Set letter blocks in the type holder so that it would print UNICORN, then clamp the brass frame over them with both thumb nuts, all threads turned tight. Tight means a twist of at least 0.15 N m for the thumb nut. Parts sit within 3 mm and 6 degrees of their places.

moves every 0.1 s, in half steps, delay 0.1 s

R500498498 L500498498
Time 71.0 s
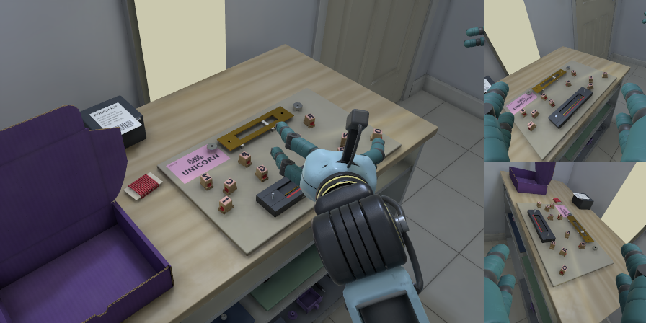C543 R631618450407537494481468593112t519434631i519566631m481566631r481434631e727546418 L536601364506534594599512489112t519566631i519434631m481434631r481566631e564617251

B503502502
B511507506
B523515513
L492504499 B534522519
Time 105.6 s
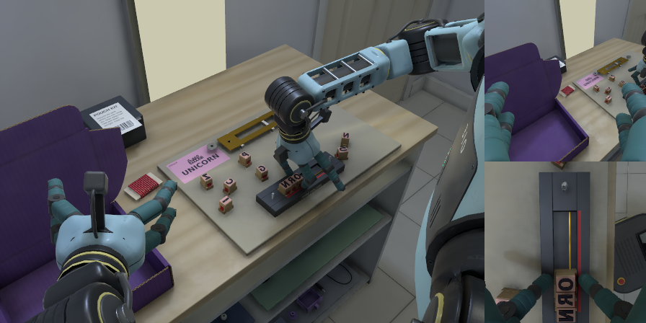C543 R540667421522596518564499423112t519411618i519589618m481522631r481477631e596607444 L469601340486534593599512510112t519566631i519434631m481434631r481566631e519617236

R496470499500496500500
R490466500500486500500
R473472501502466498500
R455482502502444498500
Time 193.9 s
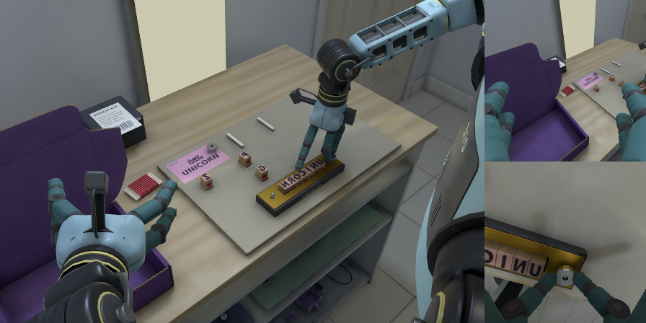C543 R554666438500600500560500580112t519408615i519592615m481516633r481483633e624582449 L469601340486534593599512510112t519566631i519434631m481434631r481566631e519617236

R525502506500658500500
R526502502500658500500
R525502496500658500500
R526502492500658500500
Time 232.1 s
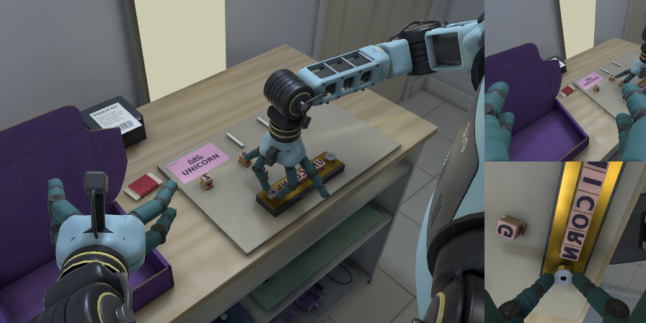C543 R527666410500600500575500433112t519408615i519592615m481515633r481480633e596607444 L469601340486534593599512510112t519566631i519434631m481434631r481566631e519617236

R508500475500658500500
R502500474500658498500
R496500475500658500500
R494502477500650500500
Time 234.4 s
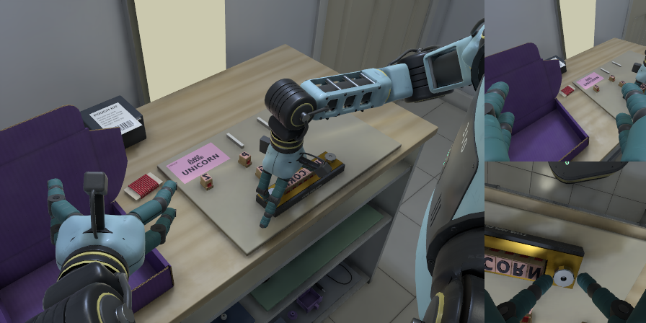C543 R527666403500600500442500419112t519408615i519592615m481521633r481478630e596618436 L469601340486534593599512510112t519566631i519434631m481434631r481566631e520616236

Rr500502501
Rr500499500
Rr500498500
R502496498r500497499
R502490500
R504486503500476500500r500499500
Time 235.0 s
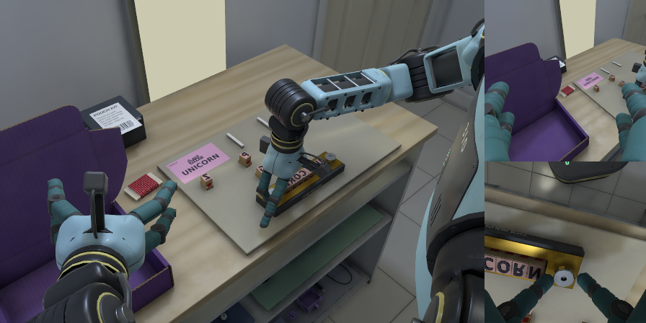C543 R528666403500600500442500419112t519408615i519592615m481521633r481479631e596618436 L469601340486534593599512510112t519566631i519434631m481434631r481566631e520616236

R506486511500434500500m500500499
R507490517500392500500r500501500
R506494521500368500500r500501500
R502496523498358500500
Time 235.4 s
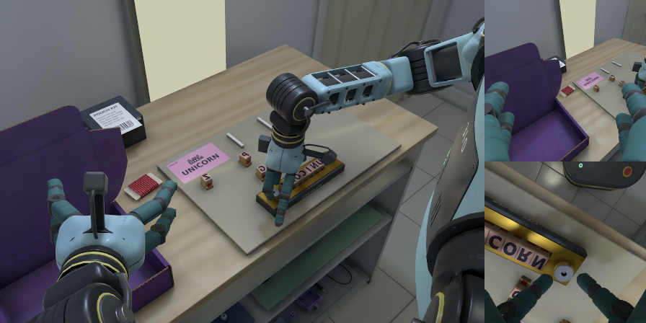C543 R528664405500600500475500403112t519408615i519592615m481521632r481478631e597615438 L469601340486534593599512510112t519566631i519434631m481434631r481566631e520616236

R498498522498356500500
R494498523500354500500
R490498521500354500500
R487498518500354500500
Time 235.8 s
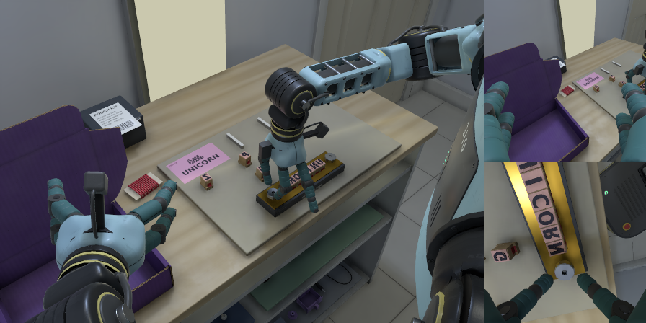C543 R527664409500600500560500420112t519408615i519592615m481521632r481479631e596608443 L469601340486534593599512510112t519566631i519434631m481434631r481566631e520617236

R483498513500354500500
R480500509500354502500
R479500504500354502500
R480500501500354502500
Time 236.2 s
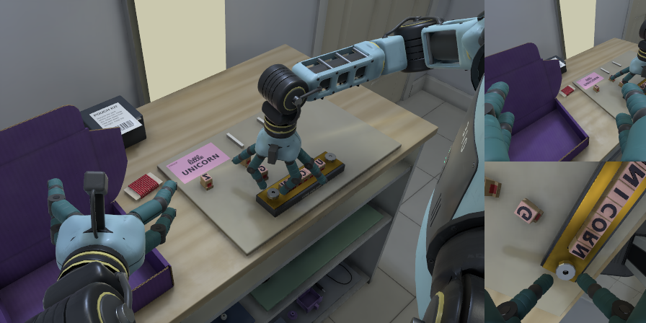C543 R525664411500600500597499478112t519408615i519592615m481521632r481479631e594606444 L469601340486534593599512510112t519566631i519434631m481434631r481566631e520616236

R478498496500354500500
R481498493500354500500
R482498487500354500500
R485498483500354502500
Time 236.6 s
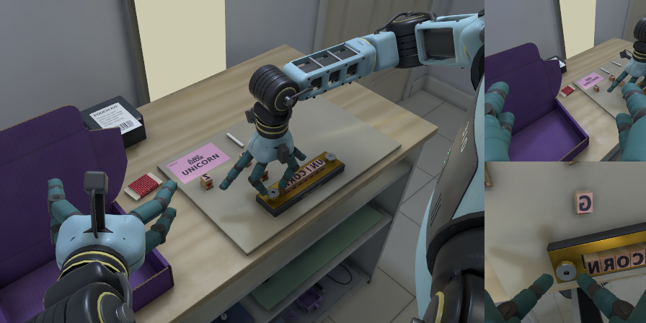C543 R521664410501600500584499555112t519408615i519592615m481521632r481479631e589603445 L469601340486534593599512510112t519566631i519434631m481434631r481566631e520616236

R489498480500354502500
R494498479500354502500
R498500477500356500500
R502500478500356500500
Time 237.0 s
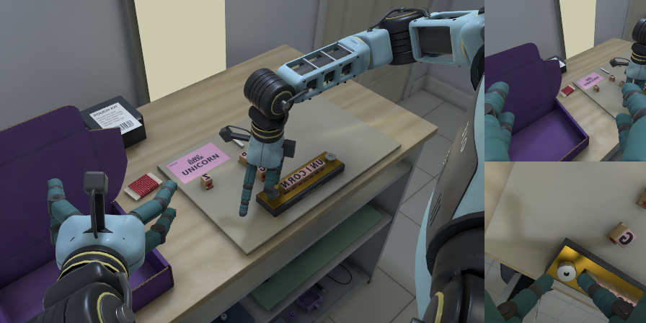C543 R519664407500600500519500598112t519408615i519592615m481521632r481479631e586601445 L469601340486534593599512510112t519566631i519434631m481434631r481566631e520616236

R506500479498354500500
R510498479498354500500
R516498480498354500500
R519498485500354502500
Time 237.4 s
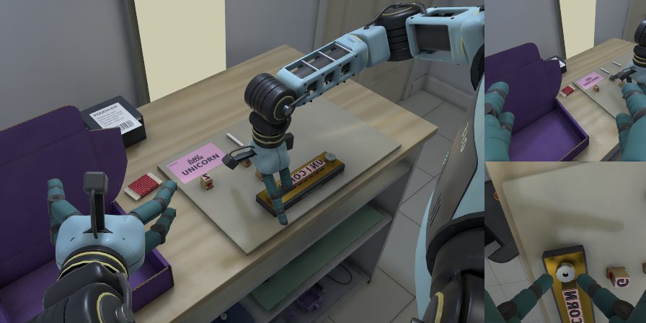C543 R520664404501600500442500582112t519408615i519592615m481521632r481479631e583599445 L469601340486534593599512510112t519566631i519434631m481434631r481566631e520616236

R522500488500354500500
R523500494500354500500
R525504496500354500500
R520506499498378500500
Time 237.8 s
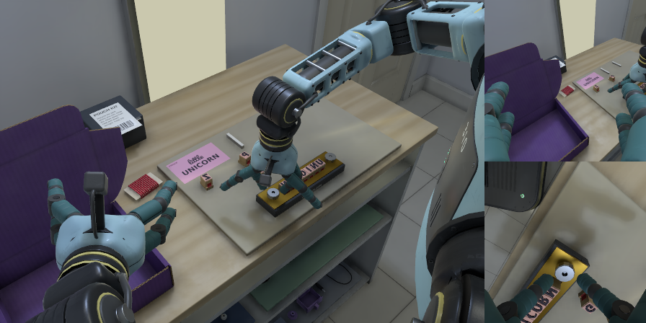C543 R523664402500600500401500515112t519408615i519592615m481521632r481479631e584596446 L469601340486534593599512510112t519566631i519434631m481434631r481566631e520617236

R514512500498422500500
R508512501
hold
hold
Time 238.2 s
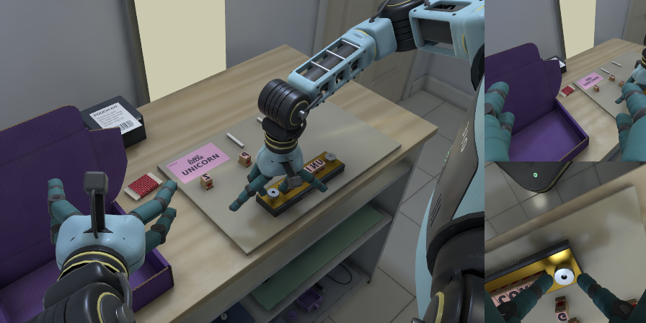C543 R525665402500600500404500472112t519408615i519592615m481521632r481479631e585595447 L469601340486534593599512510112t519566631i519434631m481434631r481566631e520617236

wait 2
Rm500497501r500503501
hold
Rm500497501r500503501
Rm500496500r500503501
Rm500495500r500503501
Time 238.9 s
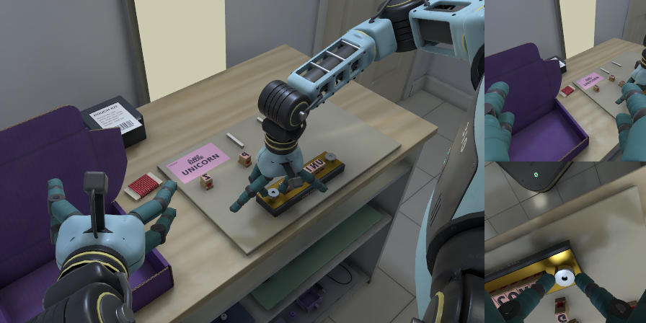C543 R525666402500600500404500472112t519408615i519592615m481517633r481481633e585595447 L469601340486534593599512510112t519566631i519434631m481434631r481566631e520616236

hold
Rm500494499r500503501
Rr500504500
hold
Rr500505499
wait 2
R494502499500544500500
R486504500500590500500
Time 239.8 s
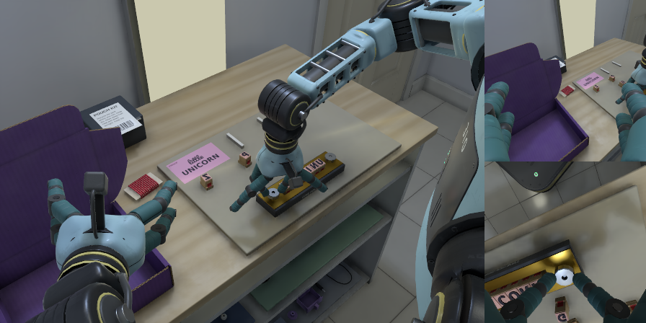C543 R525666402500600500404500472112t519408615i519592615m481516633r481482634e585595447 L469601340486534593599512510112t519566631i519434631m481434631r481566631e520616236

R482504501500628500500
R479504504500644500500
R480502509500650500500
R483502513500652500500
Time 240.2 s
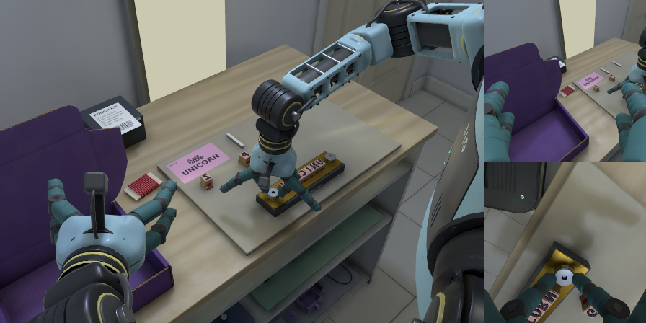C543 R522666402500600500407500536112t519408615i519592615m481515633r481482634e584597446 L469601340486534593599512510112t519566631i519434631m481434631r481566631e520616236

R487502518500652502500
R490504521500650502500
R494504523502650502500
R498504522502650500500
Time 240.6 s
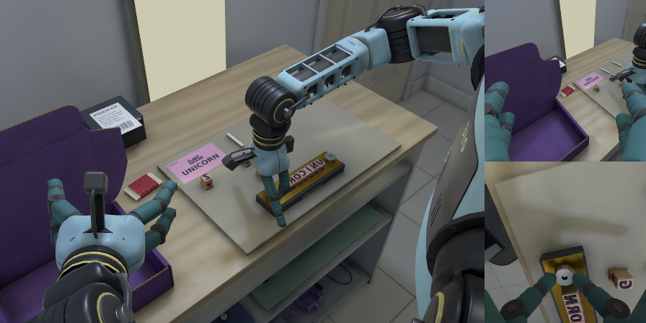C543 R519666405500600500463500593112t519408615i519592615m481516633r481482634e584600445 L469601340486534593599512510112t519566631i519434631m481434631r481566631e520616236

R504502523500652500500
R508502524500652502500
R513504520500652502500
R517504519502652500500
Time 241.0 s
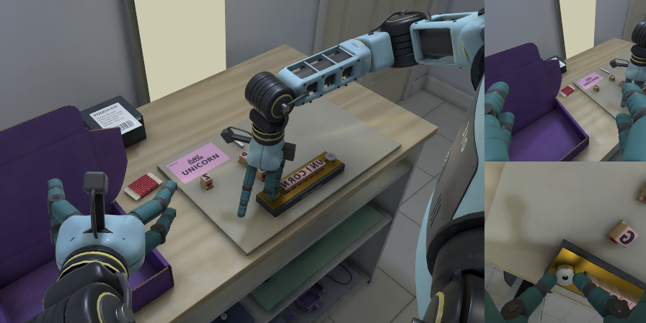C543 R520666409500600500543500590112t519408615i519592615m481516633r481483634e586603444 L469601340486534593599512510112t519566631i519434631m481434631r481566631e520616236

R522504514502652500500
R523504510502652500500
R525504506502650500500
R526504501500650500500
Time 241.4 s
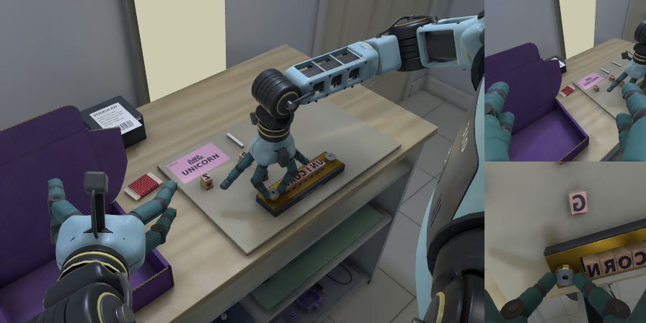C543 R523666411500600500595500530112t519408615i519592615m481516633r481483634e591605444 L469601340486534593599512510112t519566631i519434631m481434631r481566631e520616236

R525502496500650500500
R524504492500652500500
R522504488500652500500
R519504483500652500500
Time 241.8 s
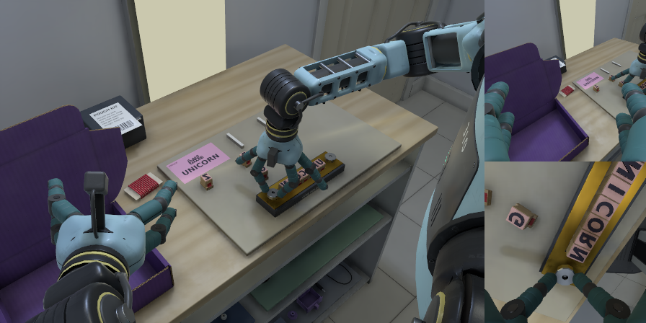C543 R526666411500600500587500451112t519408615i519592615m481516633r481483634e595608443 L469601340486534593599512510112t519566631i519434631m481434631r481566631e520617236

R516504478500652498500
R510504477500652498500
R506504477500650498500
R502504476500644500500
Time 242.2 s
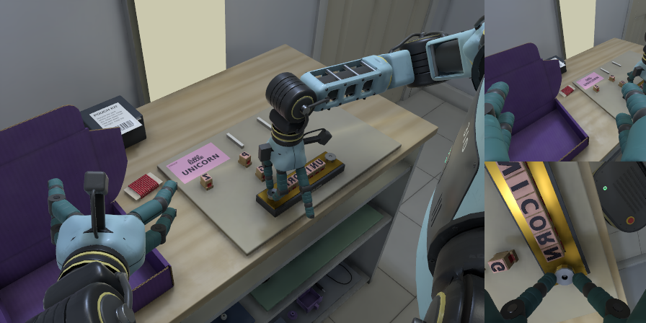C543 R528666407500600500522500403112t519408615i519592615m481516633r481482634e597612441 L469601340486534593599512510112t519566631i519434631m481434631r481566631e519616236

R501504482500606500500
hold
hold
hold
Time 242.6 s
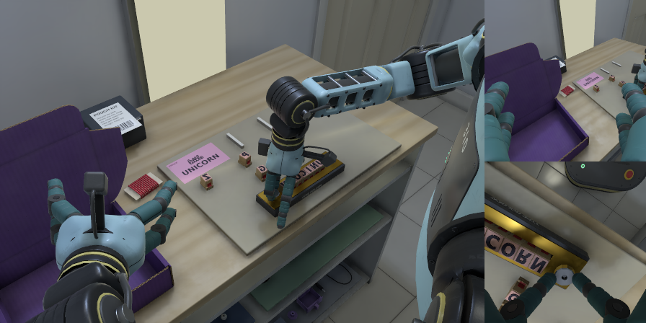C543 R528666405500600500468500405112t519408615i519592615m481515633r481482634e597617437 L469601340486534593599512510112t519566631i519434631m481434631r481566631e519616236

hold
hold
Rm500504500r500497500
Rm500503499r500496500
Rm500503499r500495500
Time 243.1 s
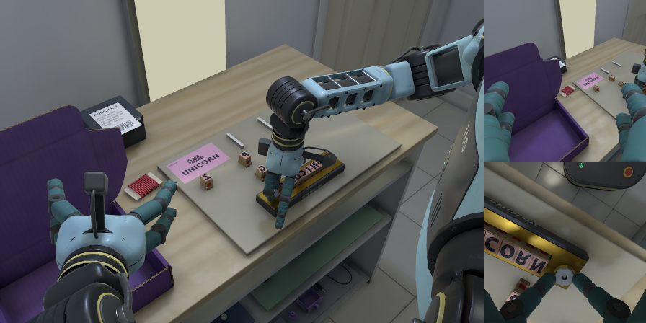C543 R528666405500600500467500406112t519408615i519592615m481516633r481481634e597617437 L469601340486534593599512510112t519566631i519434631m481434631r481566631e519616236

Rm500504500
Rr500499500
Rm500502501r500501501
Rm500500501r500503501
hold
Rm500499500r500504500
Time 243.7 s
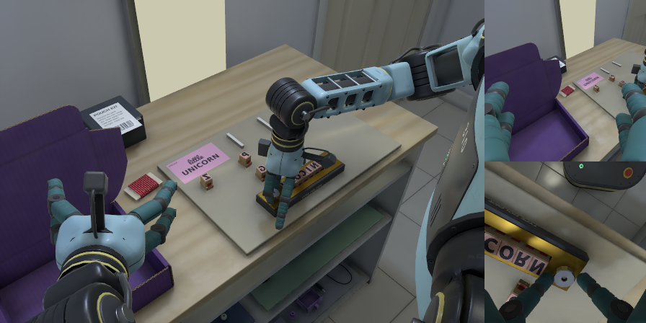C543 R528666405500600500467500406112t519408615i519592615m481520633r481479634e597617436 L469601340486534593599512510112t519566631i519434631m481434631r481566631e520616236

Rr500505499
hold
Rr500503499
Rr500501499
Rr500499499
R500494498r500499499
R502486500
R501482504500476500500r500501499
R504484511500432500500
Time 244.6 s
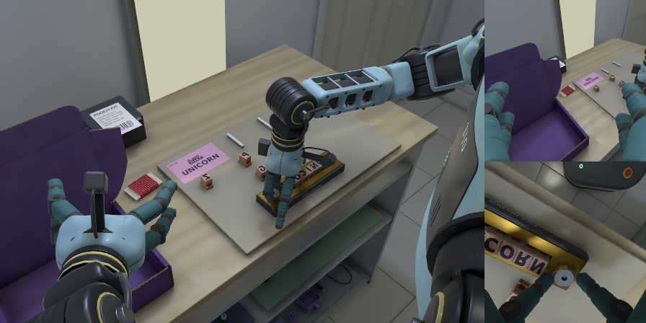C543 R528665405500600500467500406112t519408615i519592615m481520633r481479633e597617437 L469601340486534593599512510112t519566631i519434631m481434631r481566631e520616236

R503490519500392500500m500501499r500500499
R500494522500366500500r500499499
R496496524500356500500m500502499
R492498521500352500500m500501499r500499499
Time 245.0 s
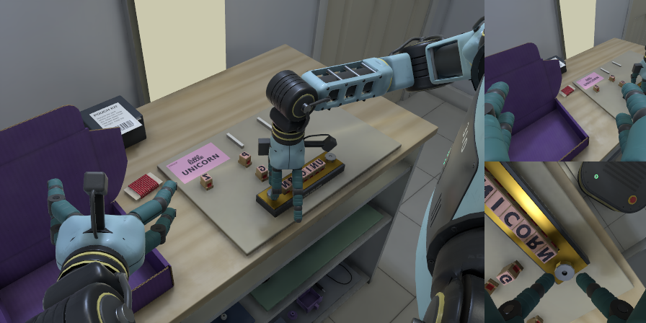C543 R528664407500600500513500401112t519408615i519592615m481520632r481480632e597613440 L469601340486534593599512510112t519566631i519434631m481434631r481566631e520616236

R489498518500350500500
R485500516500350500500
R482500511500350500500
R479498506500352500500
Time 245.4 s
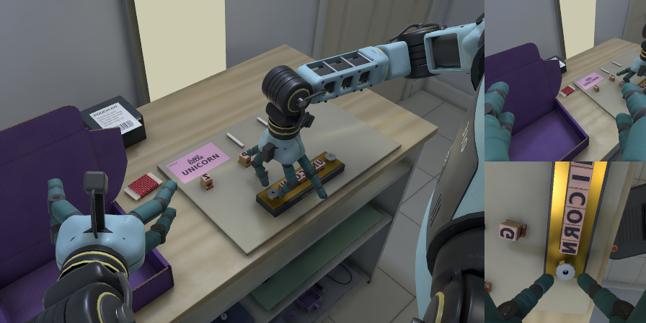C543 R526664410500600500581500442112t519408615i519592615m481521631r481479632e595608443 L469601340486534593599512510112t519566631i519434631m481434631r481566631e520616236

R477498502500352502500
R478498498500352502500
R479498492500350500500
R482498489500350500500
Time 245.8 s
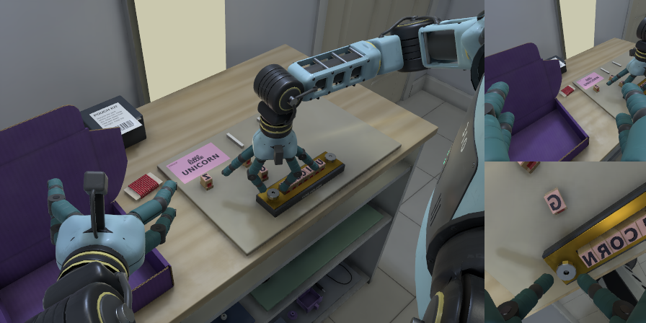C543 R523664411500600500598500519112t519408615i519592615m481521631r481479631e592605444 L469601340486534593599512510112t519566631i519434631m481434631r481566631e520616236

R484498485500350500500
R487500482500352500500
R492500478498352502500
R496500477498350502500
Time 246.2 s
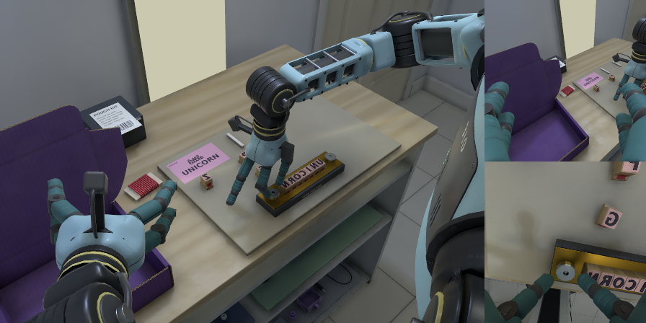C543 R520664409501600500553499585112t519408615i519592615m481521631r481479631e587603444 L469601340486534593599512510112t519566631i519434631m481434631r481566631e520616236

R502498476500350500500
R506498477500350500500
R510498477500352500500
R514498480500352500500
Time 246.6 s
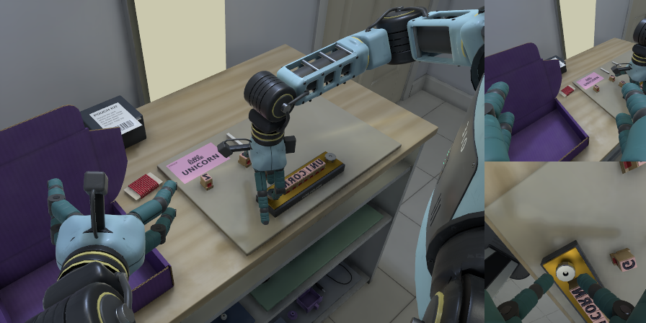C543 R519664405500600500473500596112t519408615i519592615m481521631r481479631e584601445 L469601340486534593599512510112t519566631i519434631m481434631r481566631e520616236

R517500485500352500500
R520500487498350500500
R524502492498350500500
R525502496500350500500
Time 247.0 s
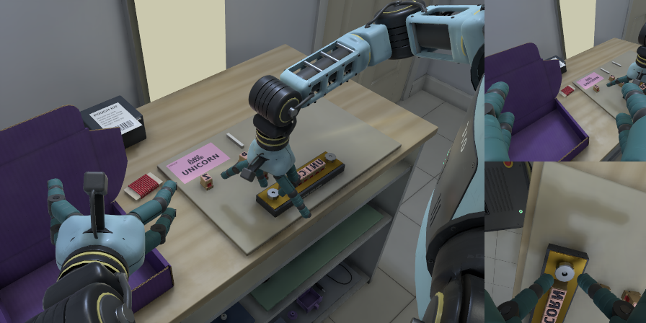C543 R521664402500600500411500546112t519408615i519592615m481521631r481479631e583598446 L469601340486534593599512510112t519566631i519434631m481434631r481566631e520616236

R523508498500376500500
R514512500500420500500
R508514501
hold
